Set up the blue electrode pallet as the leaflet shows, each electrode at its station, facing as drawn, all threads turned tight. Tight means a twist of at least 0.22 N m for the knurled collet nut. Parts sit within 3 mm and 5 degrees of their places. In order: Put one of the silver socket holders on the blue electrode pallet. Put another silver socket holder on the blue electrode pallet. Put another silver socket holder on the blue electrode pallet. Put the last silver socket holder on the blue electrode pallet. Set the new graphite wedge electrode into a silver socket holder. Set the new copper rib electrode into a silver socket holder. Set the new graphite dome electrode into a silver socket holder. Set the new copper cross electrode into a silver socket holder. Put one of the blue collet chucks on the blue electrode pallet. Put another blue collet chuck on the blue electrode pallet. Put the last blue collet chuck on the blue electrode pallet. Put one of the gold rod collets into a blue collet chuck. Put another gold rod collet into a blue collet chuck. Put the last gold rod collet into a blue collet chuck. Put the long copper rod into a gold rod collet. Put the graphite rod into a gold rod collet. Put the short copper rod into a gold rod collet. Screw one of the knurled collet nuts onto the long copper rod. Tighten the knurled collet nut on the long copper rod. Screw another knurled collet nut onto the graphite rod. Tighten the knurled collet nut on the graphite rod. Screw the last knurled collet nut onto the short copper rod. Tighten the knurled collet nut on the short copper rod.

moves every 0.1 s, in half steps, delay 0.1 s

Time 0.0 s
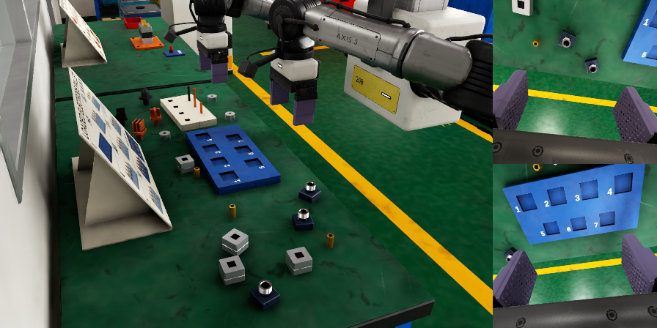C531 R479599520500600500464500593094e486566600 L521592448500600500465500594094e586559399

hold
B500495505
B500481518
B500466533
B499456542
B498457540
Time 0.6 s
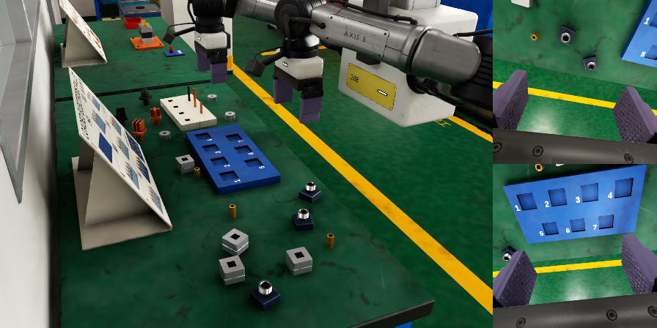C531 R477599520500600500458500591094e480566601 L524592451500600500458500591094e591559405

B497468530
B498486515
hold
hold
hold
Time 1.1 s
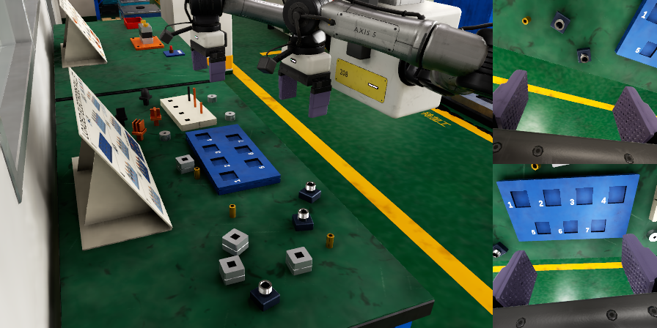C531 R476599522500600500452500588094e471566602 L528592456500600500452500588094e599559417

hold
hold
hold
hold
R501504514 L500510492500500500466
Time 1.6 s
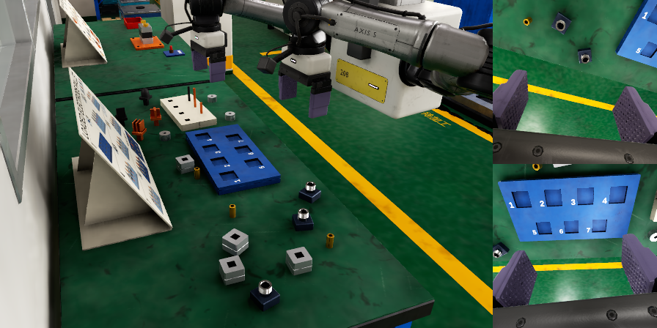C531 R476599522500600500452500588094e471566602 L528592456500600500452500588094e598559417

R503510532 L498522482500502500500
R504518558500502500500 L499542465500504500500
R506524583500504500500 L497558449500506500500
R508532605500506500500 L498574435500506500500
R510536614500506500500 L497584427500506500500
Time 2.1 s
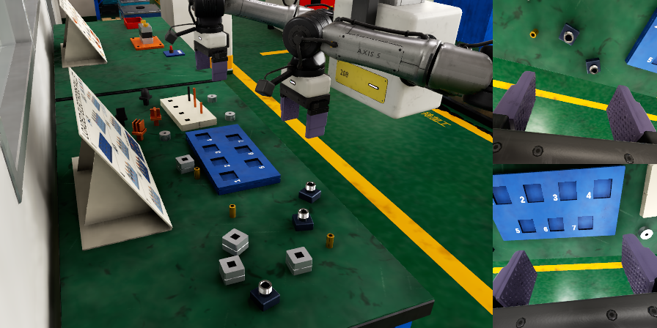C531 R476603536499600500454500589094e471569614 L527603447500600500455500589075e601564415

R511536618502506498500 L498588425500508500500e524542487
R509534619502506498500 L496586423500508500500e518536490
R509536619500506500500 L496586423498508500500e515534493
R509536619500504500500e554526617 L496588425498508500500
R509536619502504500500 L497588429500508500500
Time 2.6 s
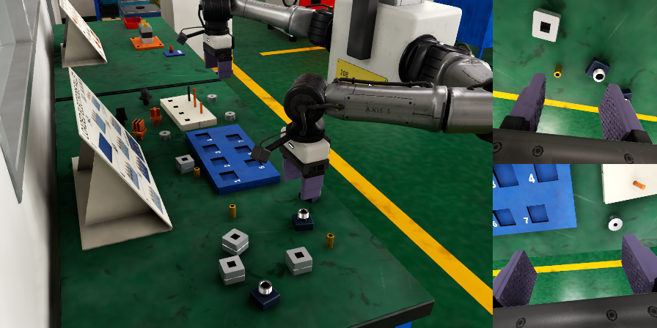C531 R479613567499600499459501591094e478577645 L526626427500600500461500592060e606575412

R509536619502506500500 L497584437500508500500
R508538615502506498500 L496576452498506502500
R510536610500506498500 L497564468498504502500
R508534594500504500500 L499544484
R508530574502504500500 L499528496500502500500
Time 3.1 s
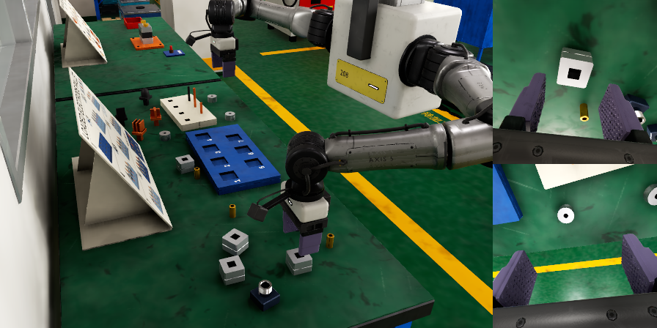C531 R482622598500600499463501593094e498585675 L526646414500600500467500594060e606585411

R504524546 L500512498
R502518526
hold
R498502502
R498500500
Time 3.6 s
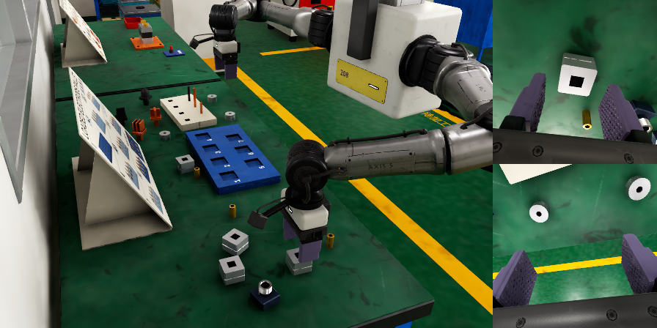C531 R482627607500600500464500593094e509588684 L526648413500600500467500594060e606586411

hold
L500502500
L500510500
L498520502
L498532502500502500500
L498540502
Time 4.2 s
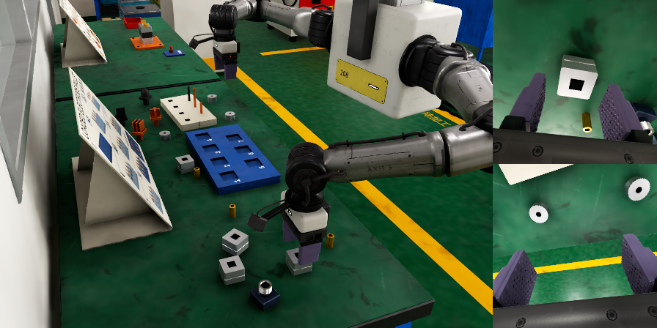C531 R482627607500600500464500593094e509588684 L526650413500600500467500594060e606587411

L500534502
L500522502500500500460
L500510500500500500460
L500502500500500500460
hold
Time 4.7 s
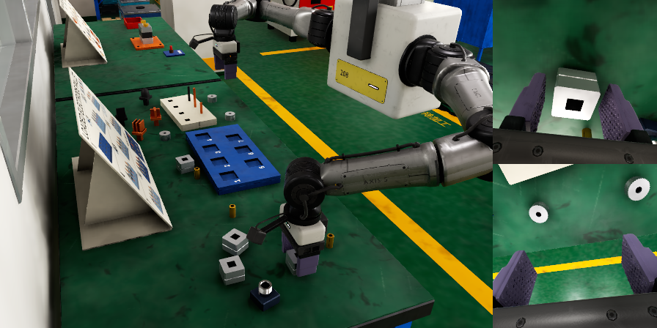C531 R482627607500600500464500593094e509588684 L526658414500600500468500595060e604590411

L500500500500500500460
L500500500500500500460
L500500500500500500490
L500500500500500500490
L500498500500500500490
L500488500e498490500
L498476500e498484500
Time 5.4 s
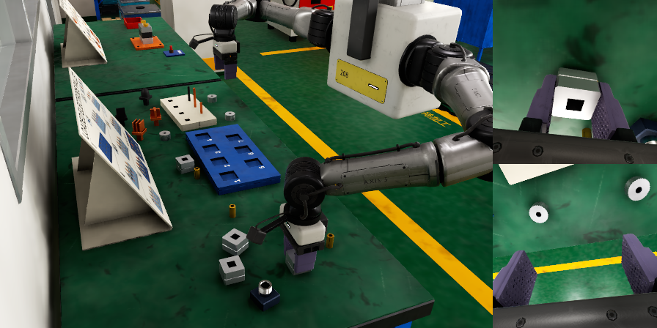C531 R482627607500600500464500593094e509588684 L526657414500600500468500595040e605590411

L495460505
L489452517
L474458551
L457474585
L447482606500498500500e432484517
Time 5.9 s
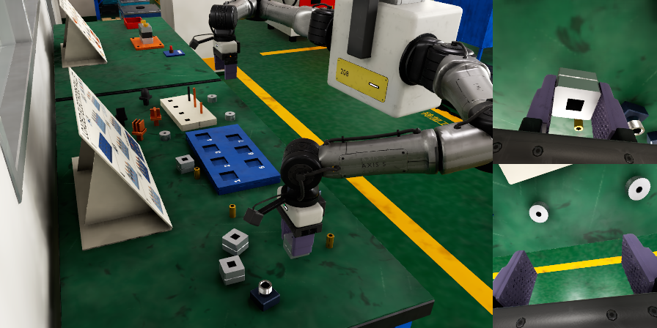C531 R482627607500600500464500593094e509588684 L523649419500600500468500595040e603586411

Re502504502 L446486610
L448488609
L446488610500498500500
L446492612
L446488612
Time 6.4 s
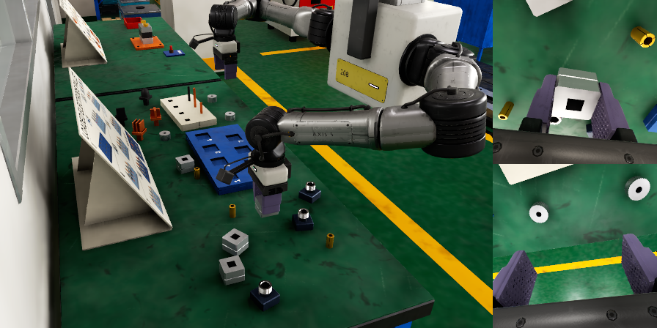C531 R482627607500600500464500593094e509588684 L509646448500600500466500594040e583583417

L446490610
L446492610500498500500
L446494608e417496561
L449496603e424494564
L459506585e440504554
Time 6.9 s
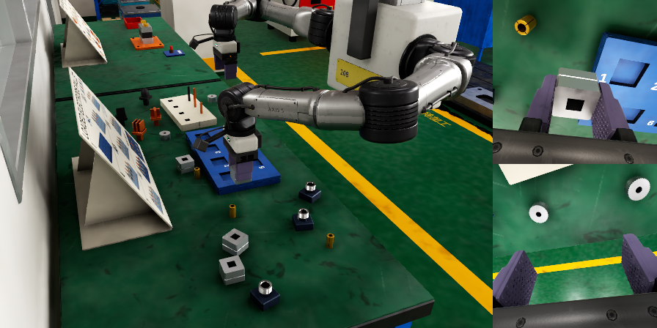C531 R482627607500600500464500593094e509588684 L495644477501600499465501594040e560583431

L470516562500498502500e456510542
L486522532
L496520509
L499510496
L499504496
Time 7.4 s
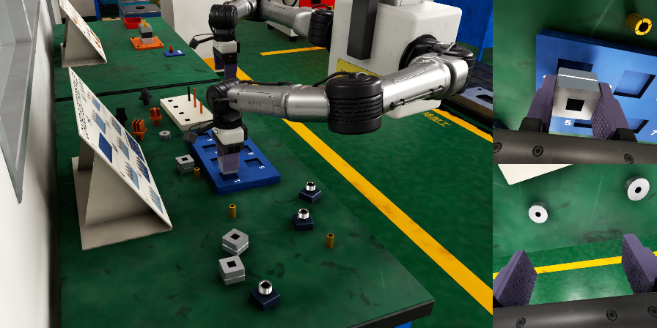C531 R482627607500600500464500593094e509588684 L488648491500600500464500593040e550585440

hold
L500498500
hold
L500504498
L502512498
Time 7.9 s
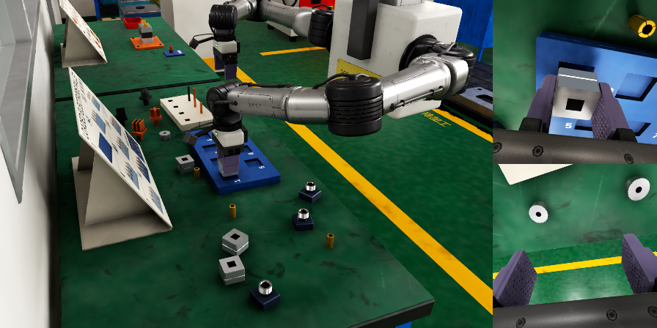C531 R482627607500600500464500593094e509588684 L488649491500600500464500593040e550585440

R500500500 L502516500
L500514500
L498512500
L500512500
hold
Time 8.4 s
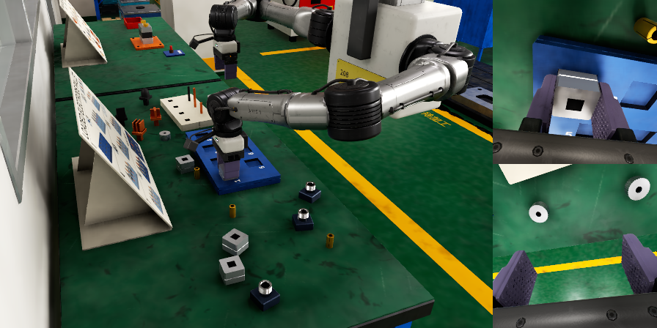C531 R482627607500600500464500593094e509588684 L488653491500600500464500593040e549588440

L500502500
hold
hold
L500498500500500500500
hold
hold
hold
L500500500500500500512
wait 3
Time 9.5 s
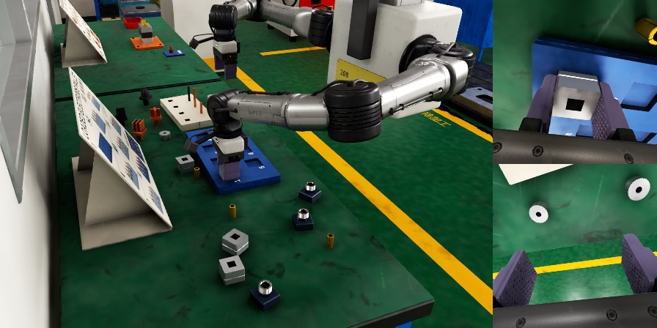C531 R482627607500600500464500593094e509588684 L488653491500600500464500593043e549588440

hold
hold
L500496500
L500486500
L501470496500498500508
L501448485500494500500
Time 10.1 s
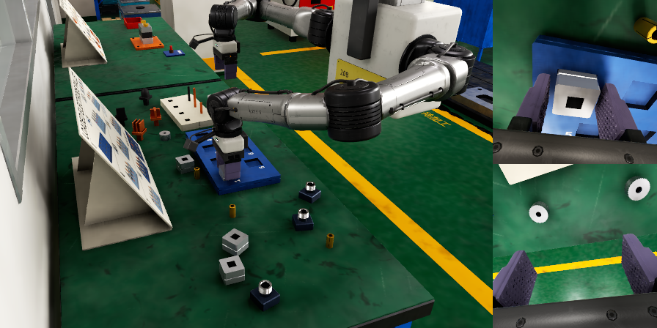C531 R482627607500600500464500593094e509588684 L488652491500600500464500593052e550588440

L502436463500488500500
L506440425500480500500
L509456392500474500500e553474454
L511474373500472498500e559482452
L511488371500472498500e556494457
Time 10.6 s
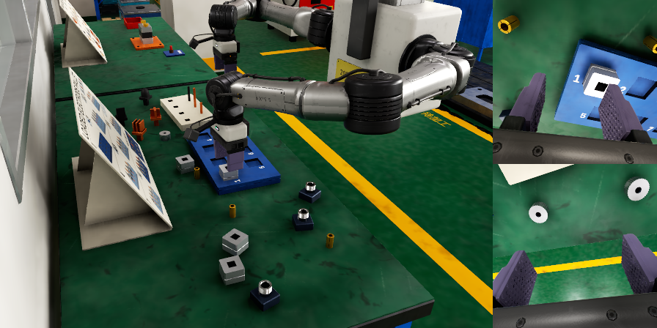C531 R482627607500600500464500593094e509588684 L489638476500600500452500587060e558581432

L511498371500472500500e551502462
L511506371500472500500
L511514371500474500500
L512526383500476500500
L509540408498478500500
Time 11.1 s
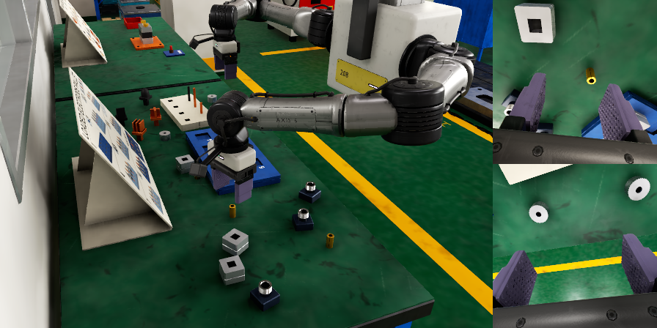C531 R482627607500600500464500593094e509588684 L492638441500600501431500572060e571582423

L506546441498482500500
L502540473498490500500
L500526492500496500500e498508500
L498512498500498500500e498496502
Le498494502
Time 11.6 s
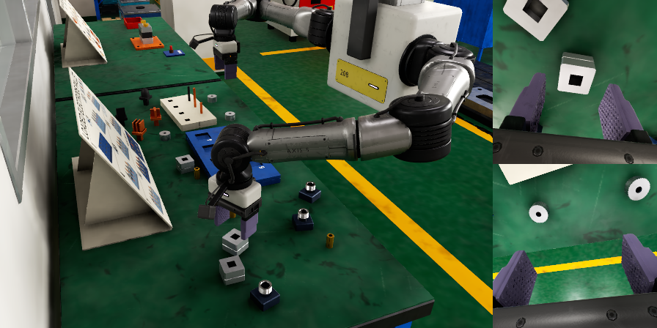C531 R482627607500600500464500593094e509588684 L494648427500600500422500563060e574587421

Re500502500
Le502500500
hold
hold
L500508502
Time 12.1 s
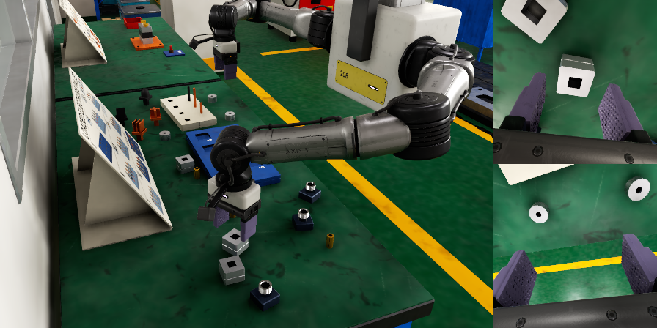C531 R482627607500600500464500593094e509589684 L494648427500600500422500562060e574587421

L500522502
L500536502
L502540502
L503534503
L502522502500502500460
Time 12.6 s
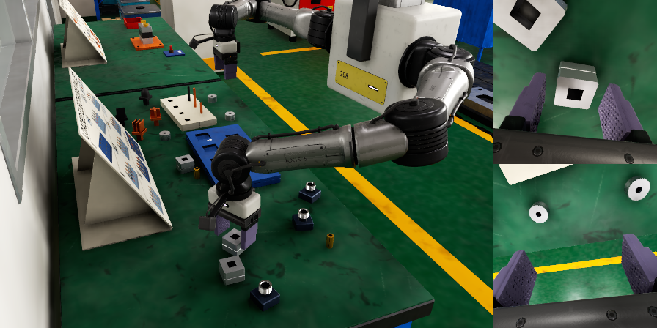C531 R482627607500600500464500593094e509589684 L494655427500600500422500562060e573590421

L500510500498502500460
L498504500498500500460
hold
L500500500502500500460
L502500500502500500460
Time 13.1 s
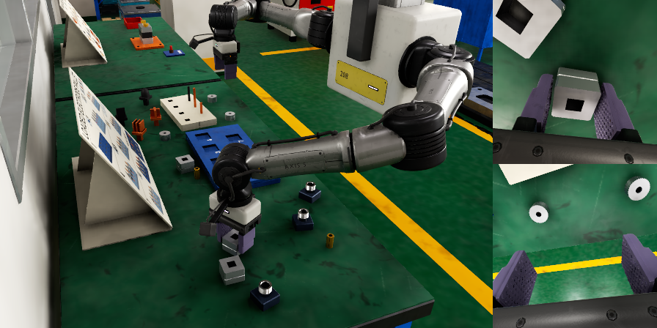C531 R482627607500600500464500593094e509589684 L494658428500600499422500563042e573592421

L500500500500500500490
L500500500500500500490
L500498500500500500490
L500488500
L500474500
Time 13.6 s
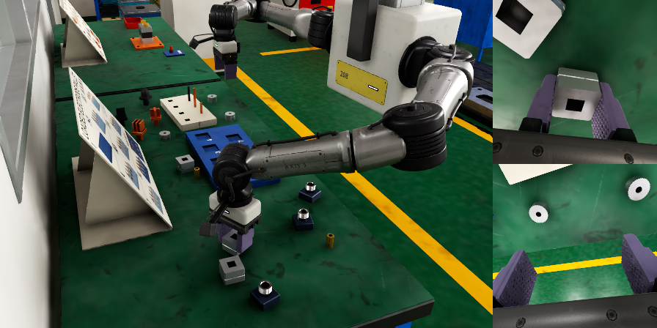C531 R482627607500600500464500593094e509589684 L494658428500600500422500563040e573592421

L498456500
L498442509500504500500e504466499
L491442543500510500500e491466506
L485450583500516500500e482472512
L483468610500520500500e466478522
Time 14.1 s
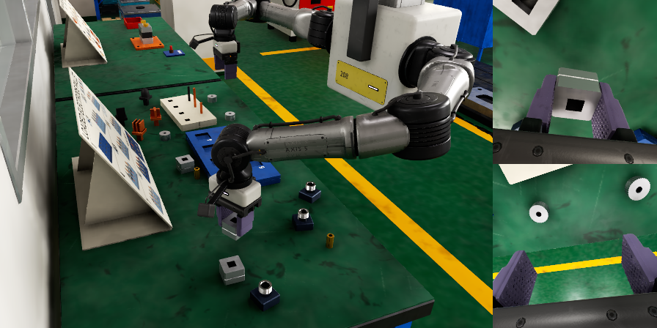C531 R482627607500600500464500593094e509589684 L494647431500600500424500565040e573586421

L481482619500522500500e459484527
L481494621500522500500e452494533
L481492621500522500500e447494538
L481498621502522500500e446498542
L481498621502522500500e441498550
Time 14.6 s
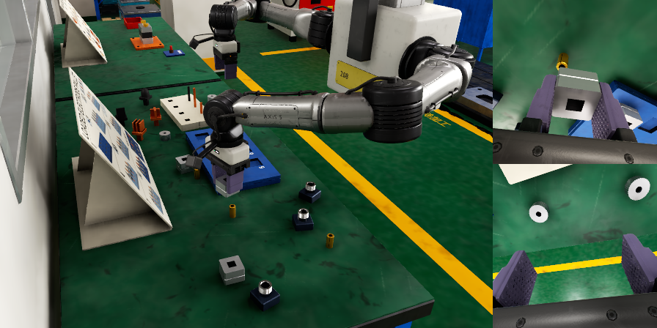C531 R482627607500600500464500593094e509589684 L489643462500600499438501579040e562582429

L481498621500522500500e444496553
L481498621500522500500e441500560
L481500619500522500500e444500563
L481504612500520500500e445506567
L485514591500516502500e457510556
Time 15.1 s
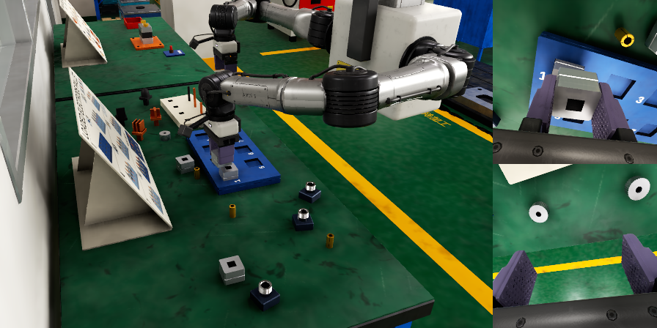C531 R482627607500600500464500593094e509589684 L484643495500600500456501590040e546582444

L492522565502512502500e470514541
L495522534
L498520509500502500500
L500512498
hold
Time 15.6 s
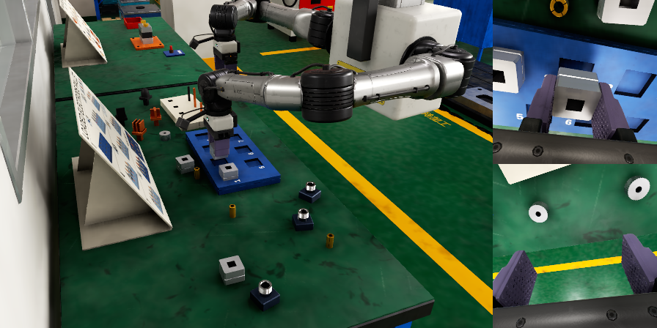C531 R482627607500600500464500593094e509589684 L481648510500600500464500593040e539586454

hold
hold
L498506498
L498516498
L498518500
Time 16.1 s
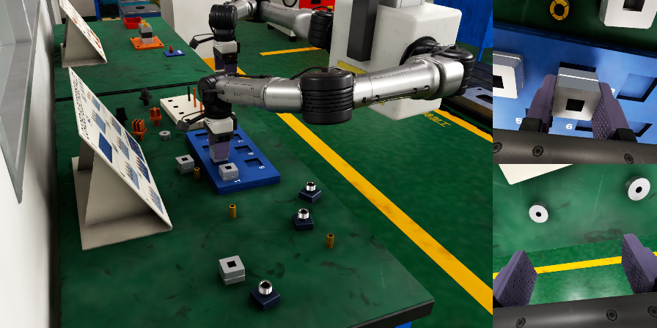C531 R482627607500600500464500593094e509589684 L481650509500600500464500593040e539586454

L500514502500502500500
L500512500
L500514500
L498508500
hold
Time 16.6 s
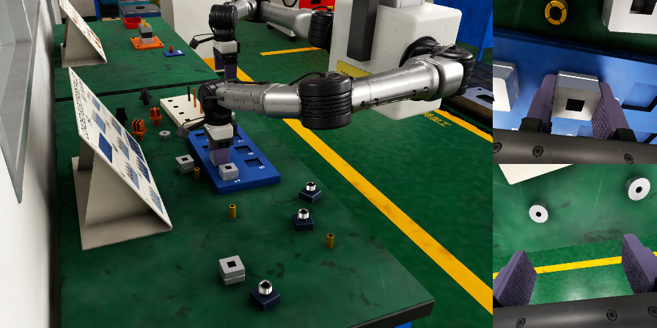C531 R482627607500600500464500593094e509589684 L481654509500600500465500594040e539589454

hold
L500498500
hold
hold
hold
L500500500500500500512
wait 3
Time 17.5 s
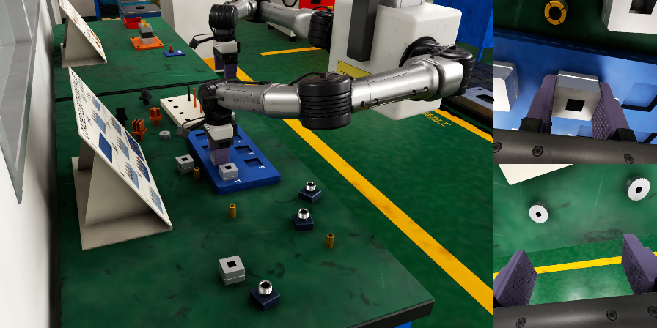C531 R482627607500600500464500593094e509589684 L481654510500600500465500594040e539589454

hold
hold
L500496500
L500488500
L499474496500500500508
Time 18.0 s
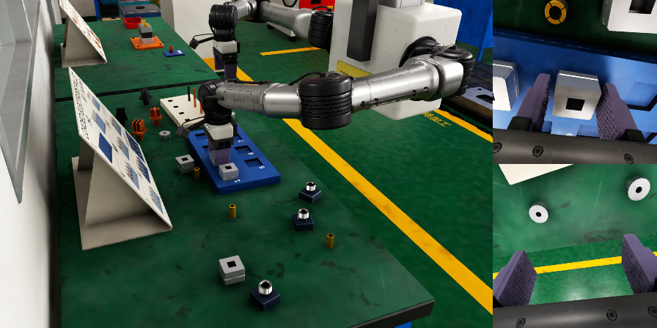C531 R482627607500600500464500593094e509589684 L481653510500600500465500594052e539589454

L499456488
L503448467
L507454427
L512468393e550480436
L514482376e557486432
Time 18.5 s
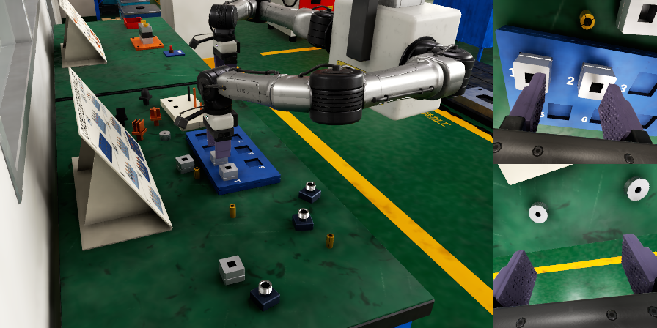C531 R482627607500600500464500593094e509589684 L482642499500600500465500594060e543584448

L514492374e560492436
L514498374
L514498374
L514500374
L512500375e547500463
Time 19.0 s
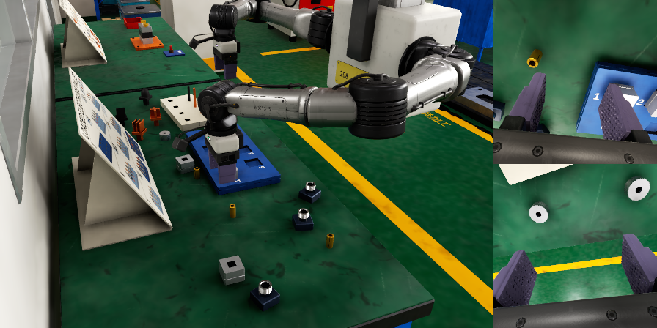C531 R482627607500600500464500593094e509589684 L486640465500600500465500594060e558583432

L514502374
L514500374
L514500374
L512504375
L512508377e516508488
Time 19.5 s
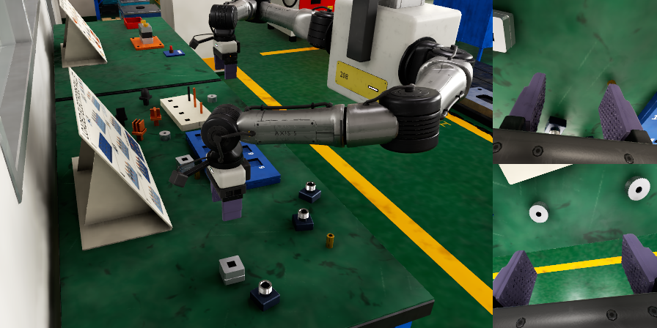C531 R482627607500600500464500593094e509590684 L490641431500600500465500594060e570585424

L512514387e511506494
L509522408
L506528435
L503526467
L500524490
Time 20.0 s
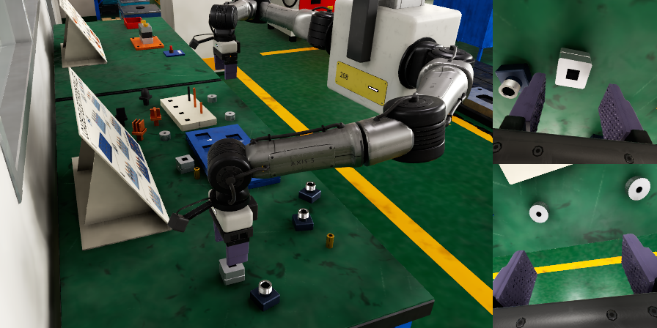C531 R482627607500600500464500593094e509590684 L493646407500600501465500594060e572588422

hold
hold
L500500500
hold
L500504500
L500514502500502500500
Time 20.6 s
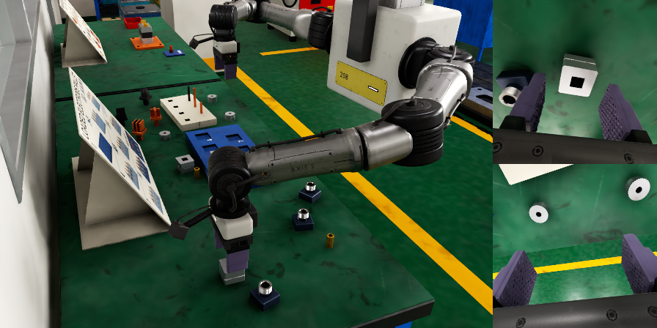C531 R482627607500600500464500593094e509590684 L492648406500600500465500594060e572590422

L500524502
L501536504500502500500
L501538504500502500500
L500532502
L500518500500500500460
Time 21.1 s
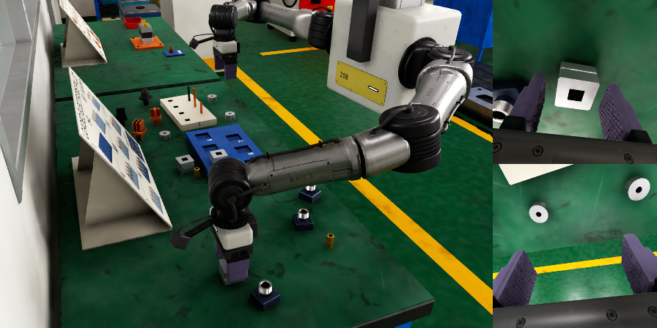C531 R482627607500600500464500593094e509590684 L493655407500600500467500594060e571594422

L500508500500500500460
L500502500500500500460
L500500500500500500460
L500500500500500500460
L500500500500500500490
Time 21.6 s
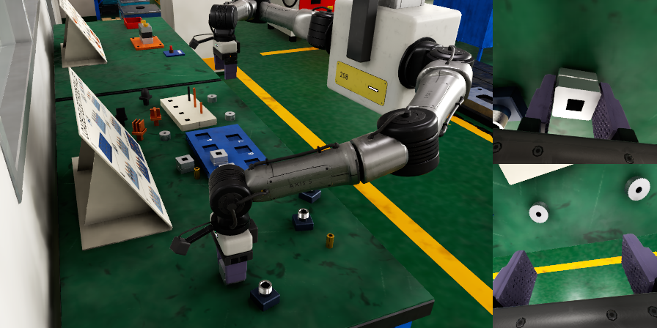C531 R482627607500600500464500593094e509590684 L493657407500600500467500594040e571595423

L500494500500500500490
L500484500500500500490
L500468500
L498454502e505470497
L496442517
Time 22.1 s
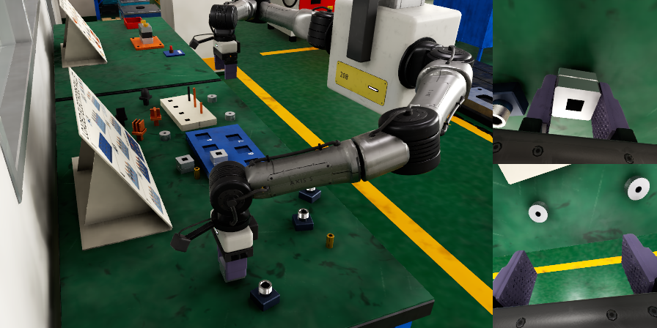C531 R482627607500600500464500593094e509590684 L493655407500600500467500594040e572594422

L489444554
L485456591
L482472614
L481482621e477480515
L481492621e469486519
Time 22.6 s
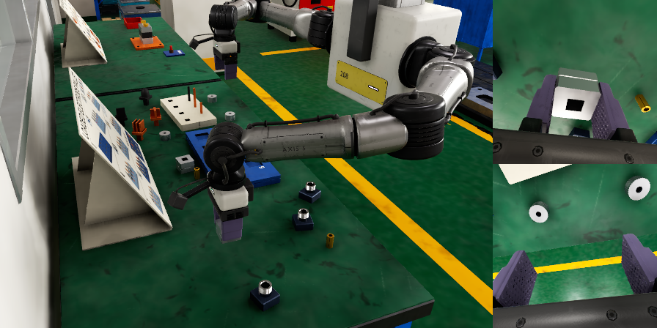C531 R482627607500600500464500593094e509589684 L490643424500600500467500594040e571587423

Re502496502 L481496621500498500500e464490524
L480498623e457494530
L482500625e454496534
L481496623e451494539
L481498621e450496544
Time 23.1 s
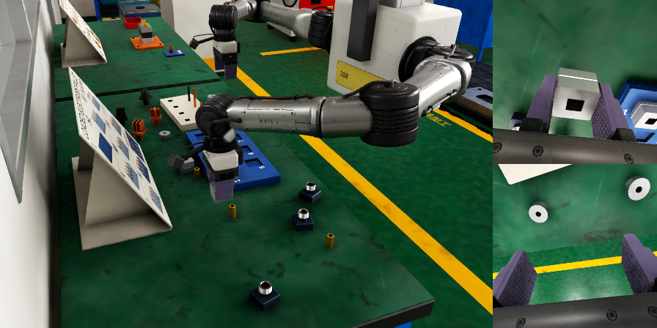C531 R482627607500600500464500593094e509589684 L485642457500600499466501594040e561584430

L481498621e445496551
L481498623e443498557
L481498623502498500500e446498561
L481498621e445502567
L481496621e446500573
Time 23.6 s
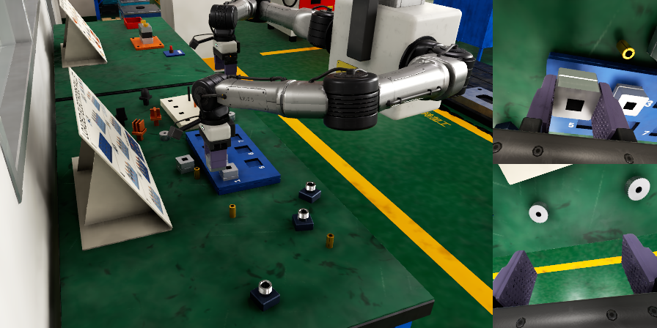C531 R482627607500600500464500593094e509589684 L480643489500600500465500594040e547583444

L481500621e449498578
L483502618
L484506608
L488514585
L491522555
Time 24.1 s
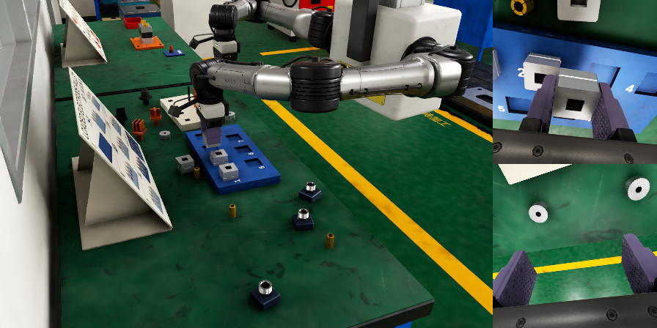C531 R482627607500600500464500593094e509589684 L476643521500600500465500594040e533584464

L495524526
L499520506
hold
L500500498
hold
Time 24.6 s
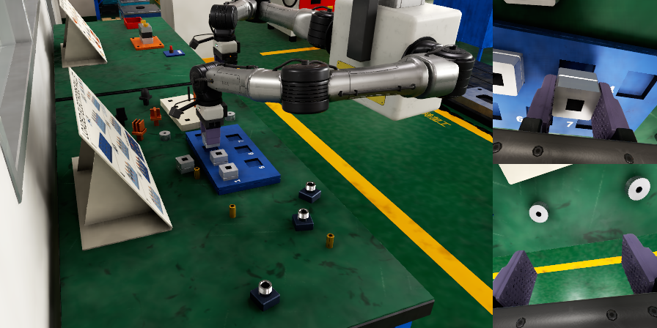C531 R482627607500600500464500593094e509589684 L475649528500600500465500594040e531588471

hold
L498506498
L496514499
L496518499
L498514500
L500512500
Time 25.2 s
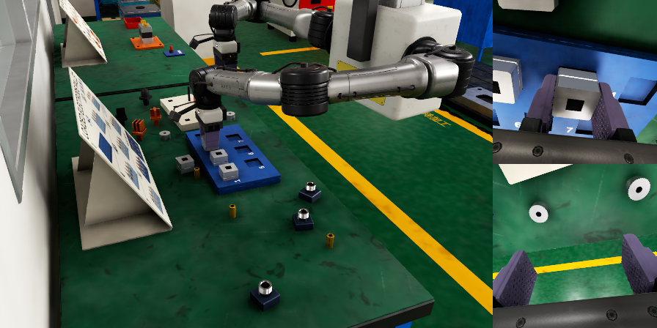C531 R482627607500600500464500593094e509589684 L474651528500600500465500594040e530590471

L500514500
L498508500
hold
L500504498500500500500
hold
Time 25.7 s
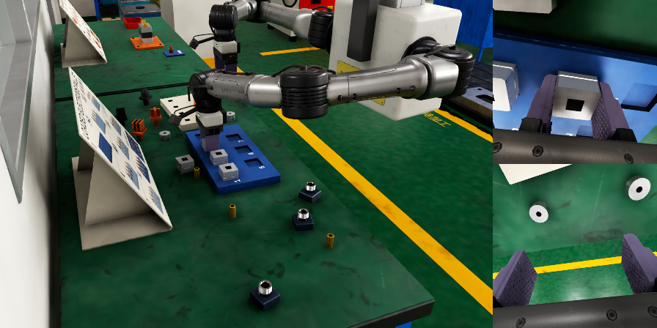C531 R482627607500600500464500593094e509589684 L474654528500600500465500594040e530591471

L498498500
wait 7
L498498500500500500512
L498500500
hold
hold
